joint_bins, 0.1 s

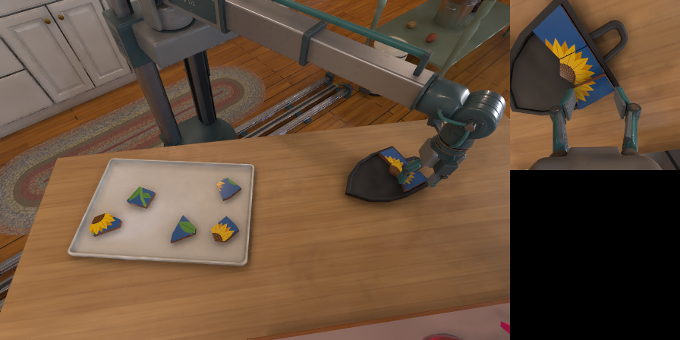R joints -11 90 242 242 0 -90 56, 977 174 44, 0 0 -100, 72 70 0, 64. Torso joints 588. Camera 1006 -381 627, -45 35 -82, 62 78 -1

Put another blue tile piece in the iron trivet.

128 128 128 128 128 128 128 144 128
